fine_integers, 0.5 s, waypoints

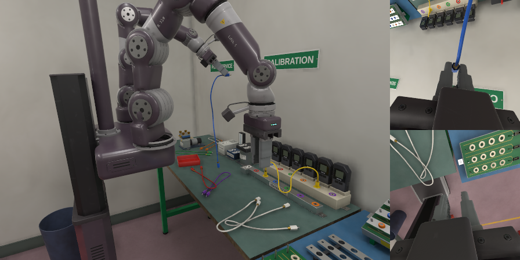R 287 -396 298, 1 -1 -100, -11 -99 1, 23. L 483 84 524, 60 -35 -71, 51 86 0, 13. Base. Camera -95 -831 533, 40 88 -25, 90 -42 -5
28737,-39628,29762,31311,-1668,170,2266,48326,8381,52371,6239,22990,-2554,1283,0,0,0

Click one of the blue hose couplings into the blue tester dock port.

28753,-39625,29760,31316,-1669,167,2266,48323,8380,52374,6241,22993,-2553,0,2,5,0
